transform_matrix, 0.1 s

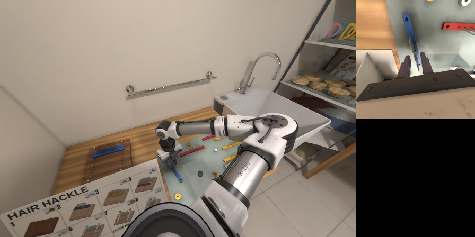R 561 -42 830, -18 -9 -98, 44 -90 0, 26. Base. Camera 253 -15 1418, 74 -14 -66, -18 -98 0
matrix: 0.877 0.444 -0.182 0.561 0.435 -0.896 -0.091 -0.042 -0.204 0.001 -0.979 0.830; gripper: 0.026
base: 0.000 0.000 0.000

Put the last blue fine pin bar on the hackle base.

matrix: 0.881 0.437 -0.183 0.561 0.427 -0.900 -0.090 -0.042 -0.204 0.001 -0.979 0.822; gripper: 0.000
